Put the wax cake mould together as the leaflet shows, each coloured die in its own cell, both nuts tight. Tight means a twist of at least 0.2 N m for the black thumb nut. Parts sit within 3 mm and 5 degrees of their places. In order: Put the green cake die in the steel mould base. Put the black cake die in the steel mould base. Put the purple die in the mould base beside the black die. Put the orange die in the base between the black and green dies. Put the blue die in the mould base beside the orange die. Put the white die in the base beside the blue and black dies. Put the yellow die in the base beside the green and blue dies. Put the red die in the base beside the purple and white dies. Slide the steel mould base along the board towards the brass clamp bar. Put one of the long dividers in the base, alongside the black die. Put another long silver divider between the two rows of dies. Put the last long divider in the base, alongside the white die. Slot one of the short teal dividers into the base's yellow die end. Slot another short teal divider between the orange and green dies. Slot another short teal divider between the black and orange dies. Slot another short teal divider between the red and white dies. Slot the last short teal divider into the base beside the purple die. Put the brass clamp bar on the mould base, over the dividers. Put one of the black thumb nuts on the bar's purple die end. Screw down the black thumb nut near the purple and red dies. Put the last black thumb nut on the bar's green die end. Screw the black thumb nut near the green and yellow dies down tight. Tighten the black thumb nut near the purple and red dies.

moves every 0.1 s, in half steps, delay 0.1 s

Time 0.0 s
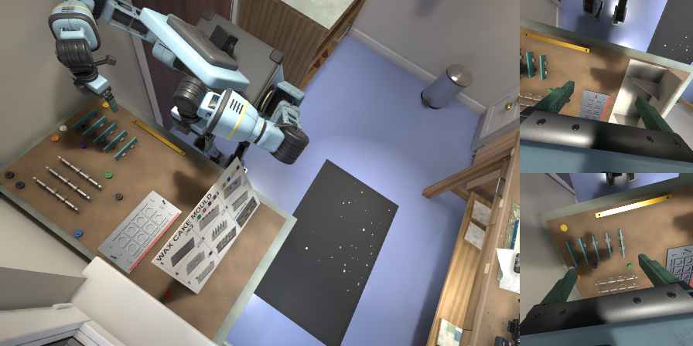C565 R398719400499600500585501447110e385680474 L479707365499600500585501447110e551676349

hold
L511496494499504501500
L528490486497508506500
L551488474496514507500
L570490462493520510500
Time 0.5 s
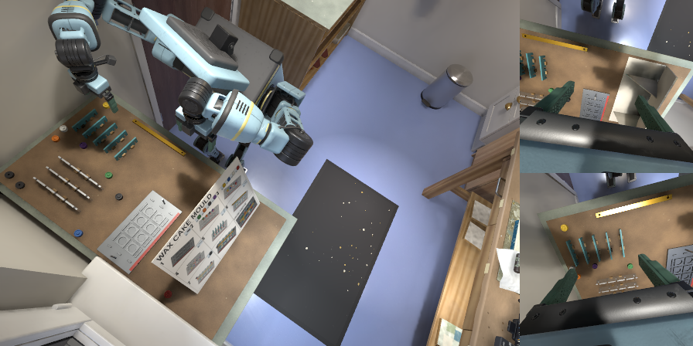C565 R397719400499600500585501447110e385680474 L483705363497600498582502443110e554676348

L582494457493522513500e595526486
L586498455492524511500e600532492
L584498457489524511500e596538496
L583498455489524511500e595542500
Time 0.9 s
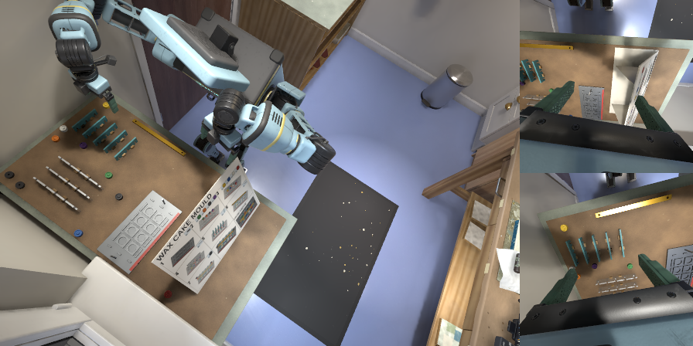C565 R398719400499600500585501447110e385680474 L501704353487599493571505429110e574682345

L584498454489524511500e593544507
L586500455489524511500e588548513
L582500457487522510500e581548517
L576498460489520509500e570542520
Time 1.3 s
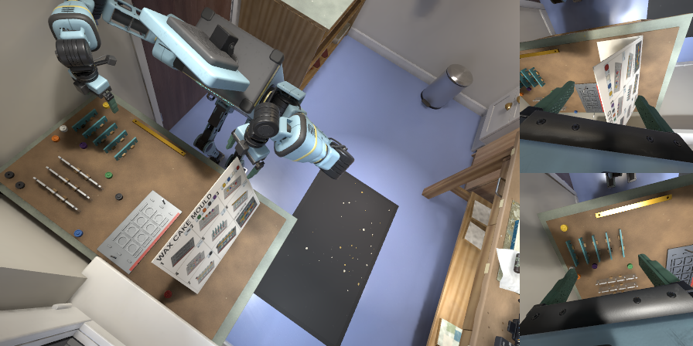C565 R398719400499600500585501447110e385680474 L519704343476596488556504417110e595692346

L562498468490518507500e555534521
L545500477493512504500
L525500486496506501500
L508500494
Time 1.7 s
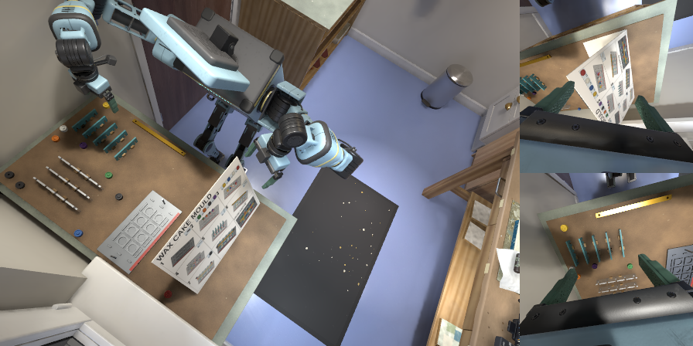C565 R398719400499600500585501447110e385680474 L532704337470594485546501411110e607700351

hold
hold
hold
hold
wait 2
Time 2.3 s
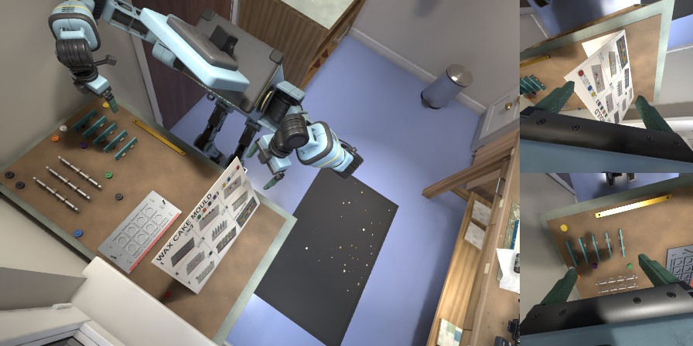C565 R398719400499600500585501447110e385680474 L532704337470594485546500411110e608701351

R500496500e506488503 L500496500
R501484501e514462508 L501484501499502501500e489502486
R501466501499500501500e523438511 L501468501e477500478
R500454500e528426511 L501456501e473486479
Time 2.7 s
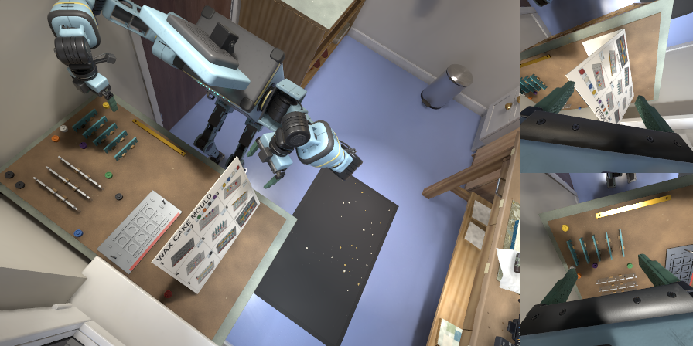C565 R398717400499600500585501447110e386676475 L532701337469594484545500411110e607701350

R500446500e528428508 L501446501499498499500e473472485
R501446501e524434507 L501446501e484464493
R501450501e520440505 L499452501500500500500e496458501
R500458500e516444504 L499458501e499460504
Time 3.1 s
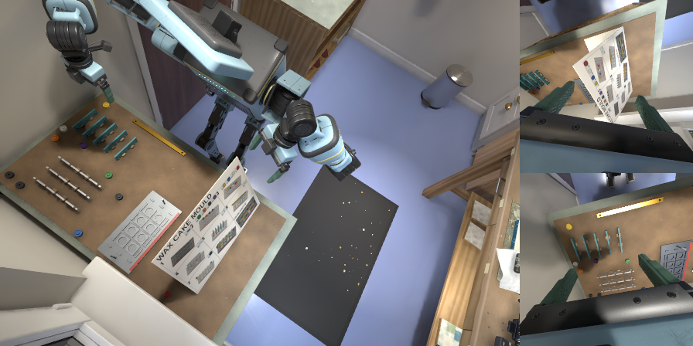C565 R398705400499600500585501447110e392661476 L532689337469594483546499411110e602696347

R500460500499500501500e514446505 L500460500e501460504
R500460500e514446505 L500460500e503460506
R500460500e517446503 L500460500e501460507
R499466499501500499500e516448498 L500464497e500464506
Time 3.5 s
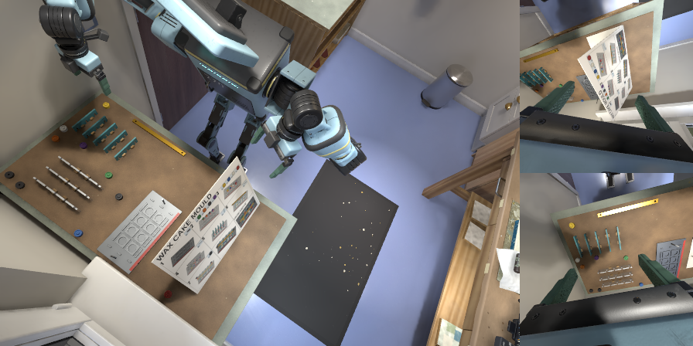C565 R398695400498600499585501447110e396648477 L532680338469594484546500411110e602686348

R500478497e513452496 L499476496e506468508
R499494496501500499500e507470493 L497494497501500499500e506482506
R497506497e503490494 L497506497
Re500502497
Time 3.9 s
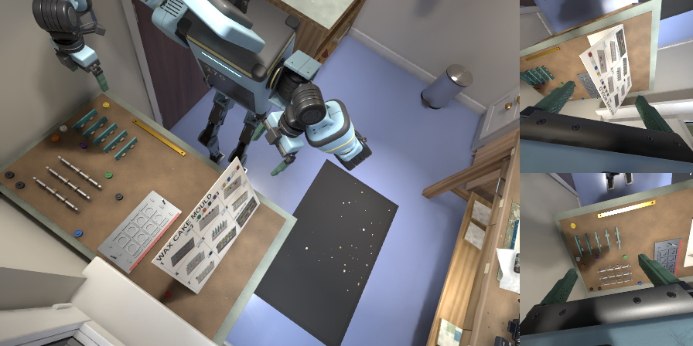C565 R398692400499600500585501447110e399638477 L532677337470594484546500411110e603679349

hold
hold
L501496501
B500500503
